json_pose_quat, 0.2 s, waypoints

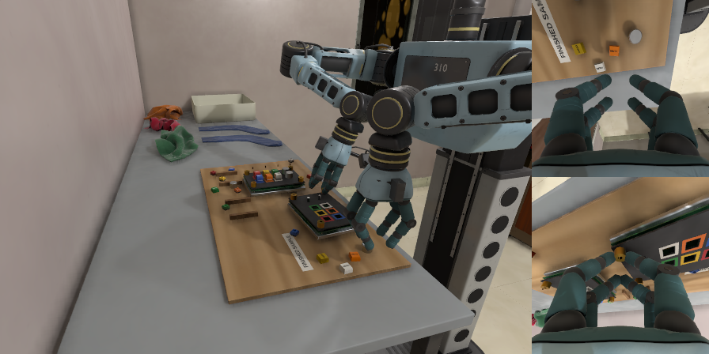R 358 -50 61, 34 -13 -93, 35 94 0, 10, tips 18 -13 131, 19 13 130, -19 6 130, -19 -5 130. L 382 236 93, 0 0 -100, -99 15 0, 23, tips 19 19 131, 19 -20 131, -19 -19 131, -19 19 131. Base. Camera 693 629 403, -25 -89 -39, -96 27 0
{"right": {"position": [0.358, -0.050, 0.061], "rotation": [0.180, 0.175, 0.967, -0.033], "gripper": 0.010, "thumb": [0.018, -0.013, 0.131], "index": [0.019, 0.013, 0.130], "middle": [-0.019, 0.006, 0.130], "ring": [-0.019, -0.005, 0.130]}, "left": {"position": [0.382, 0.236, 0.093], "rotation": [0.001, -0.652, 0.758, 0.000], "gripper": 0.023, "thumb": [0.019, 0.019, 0.131], "index": [0.019, -0.020, 0.131], "middle": [-0.019, -0.019, 0.131], "ring": [-0.019, 0.019, 0.131]}, "base": [0.000, 0.000, 0.000]}

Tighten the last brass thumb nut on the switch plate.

{"right": {"position": [0.352, -0.057, 0.061], "rotation": [0.166, 0.457, 0.869, -0.087], "gripper": 0.000, "thumb": [0.019, -0.005, 0.127], "index": [0.019, 0.002, 0.126], "middle": [-0.019, -0.004, 0.124], "ring": [-0.019, 0.005, 0.125]}, "left": {"position": [0.382, 0.237, 0.092], "index": [0.019, -0.019, 0.131]}}
